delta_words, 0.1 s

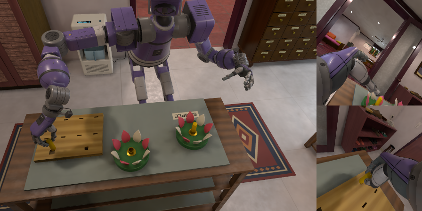R -430 787 502, 0 100 -1, -77 0 -63, 13, tips 15 32 124, 24 61 125, 6 60 125, -10 41 59. L 383 666 772, -74 12 -66, -58 38 72, 96, tips 15 12 123, 21 -106 124, 4 -106 125, -13 -107 122. Base. Camera 1612, 2 74 67, 100 -3 0

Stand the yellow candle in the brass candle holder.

R right 50 up 10 near 1 ccw 4 close 13t501509498i499495498m500496498r500500498 L right 0
